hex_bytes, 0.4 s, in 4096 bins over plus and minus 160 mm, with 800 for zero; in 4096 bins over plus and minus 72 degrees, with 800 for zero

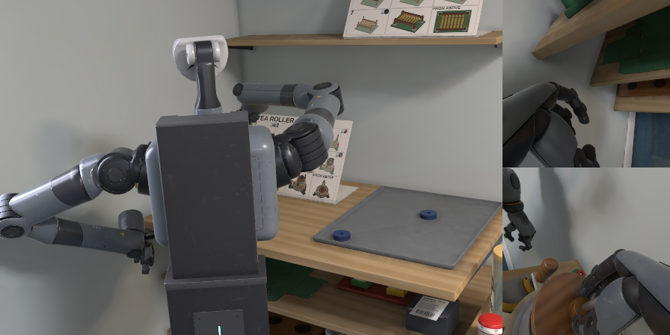R -124 532 1913, -7 100 -2, -100 -7 1, 23, tips 17 25 123, 25 64 125, 6 65 124, -13 42 57. L -376 807 1675, 0 100 0, 10 0 -100, 16, tips 18 -24 107, 26 -69 109, 6 -44 75, -13 -40 67. Base. Camera 1530, -2 29 96, 100 7 0

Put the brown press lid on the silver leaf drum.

7F77C6837800800800EB6800800800800800800800800800800800800800800800800800800D51800800800800800800800800800800800800800800800
